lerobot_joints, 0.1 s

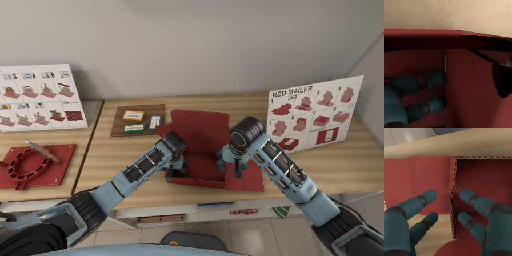R joints 21 22 -42 108 32 -105 -42, 397 -106 98, 1 3 -100, 0 100 3, 30, tips 18 -22 131, 19 23 131, -19 22 131, -19 -23 131. L joints 15 14 -42 88 14 -95 -51, 402 123 -9, 1 13 -99, 1 99 13, 6, tips 19 13 108, 19 -8 104, -19 -9 104, -19 14 108. Torso joints 799. Base. Head 6 54. Camera 122 6 690, 59 6 -81, 10 -99 0
{"right_j1.pos": 21.1, "right_j2.pos": 22.1, "right_j3.pos": -42.2, "right_j4.pos": 107.9, "right_j5.pos": 32.2, "right_j6.pos": -105.5, "right_j7.pos": -42.0, "right_grip.pos": 27, "right_thumb_x.pos": 18.4, "right_thumb_y.pos": -22.5, "right_thumb_z.pos": 130.8, "right_index_x.pos": 18.6, "right_index_y.pos": 23.5, "right_index_z.pos": 130.7, "right_middle_x.pos": -18.6, "right_middle_y.pos": 22.2, "right_middle_z.pos": 130.6, "right_ring_x.pos": -18.6, "right_ring_y.pos": -22.6, "right_ring_z.pos": 130.9, "left_j1.pos": 14.9, "left_j2.pos": 13.7, "left_j3.pos": -41.7, "left_j4.pos": 88.5, "left_j5.pos": 14.0, "left_j6.pos": -95.2, "left_j7.pos": -51.0, "left_grip.pos": 5, "left_thumb_x.pos": 18.5, "left_thumb_y.pos": 13.4, "left_thumb_z.pos": 108.0, "left_index_x.pos": 18.6, "left_index_y.pos": -8.4, "left_index_z.pos": 103.9, "left_middle_x.pos": -18.6, "left_middle_y.pos": -8.7, "left_middle_z.pos": 104.2, "left_ring_x.pos": -18.6, "left_ring_y.pos": 13.7, "left_ring_z.pos": 107.9, "t1.pos": 798.8, "forward.pos": 0.0, "left.pos": 0.0, "turn_left.pos": 0.0, "pan.pos": 5.8, "tilt.pos": 53.9}

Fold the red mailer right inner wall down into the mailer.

{"right_j1.pos": 13.4, "right_j2.pos": 32.8, "right_j3.pos": -30.4, "right_j4.pos": 114.1, "right_j5.pos": 43.2, "right_j6.pos": -100.3, "right_j7.pos": -49.0, "right_grip.pos": 27, "right_thumb_x.pos": 18.4, "right_thumb_y.pos": -22.4, "right_thumb_z.pos": 130.3, "right_index_x.pos": 18.6, "right_index_y.pos": 23.3, "right_index_z.pos": 130.7, "right_middle_x.pos": -18.6, "right_middle_y.pos": 21.8, "right_middle_z.pos": 130.9, "right_ring_x.pos": -18.6, "right_ring_y.pos": -22.5, "right_ring_z.pos": 131.0, "left_j1.pos": 14.8, "left_j2.pos": 13.7, "left_j3.pos": -41.5, "left_j4.pos": 86.8, "left_j5.pos": 14.3, "left_j6.pos": -93.8, "left_j7.pos": -51.3, "left_grip.pos": 6, "left_thumb_x.pos": 18.5, "left_thumb_y.pos": 12.0, "left_thumb_z.pos": 107.5, "left_index_x.pos": 18.6, "left_index_y.pos": -10.5, "left_index_z.pos": 107.1, "left_middle_x.pos": -18.6, "left_middle_y.pos": -11.0, "left_middle_z.pos": 107.3, "left_ring_x.pos": -18.6, "left_ring_y.pos": 13.3, "left_ring_z.pos": 108.1, "t1.pos": 797.9, "forward.pos": -0.1, "left.pos": 0.1, "turn_left.pos": 0.0, "pan.pos": 5.8, "tilt.pos": 53.9}
